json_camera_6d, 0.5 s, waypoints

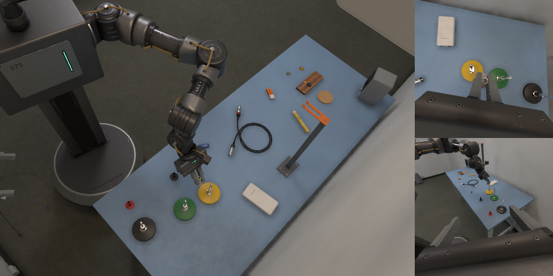R -553 102 890, 84 5 53, 30 78 -54, 110. L -29 151 1151, 26 76 59, -77 54 -35, 11. Camera 1252, 8 -46 -89
{"right": {"position": [-0.553, 0.102, 0.890], "rotation": [0.447, -0.617, -0.647, 0.297, 0.785, -0.543], "gripper": 0.110}, "left": {"position": [-0.029, 0.151, 1.151], "rotation": [0.580, 0.363, -0.729, -0.771, 0.535, -0.346], "gripper": 0.011}}

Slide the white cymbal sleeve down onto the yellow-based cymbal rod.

{"right": {"position": [-0.553, 0.102, 0.890], "rotation": [0.447, -0.617, -0.648, 0.297, 0.785, -0.543], "gripper": 0.110}, "left": {"position": [-0.016, 0.146, 1.162], "rotation": [0.579, 0.363, -0.730, -0.771, 0.535, -0.345], "gripper": 0.007}}
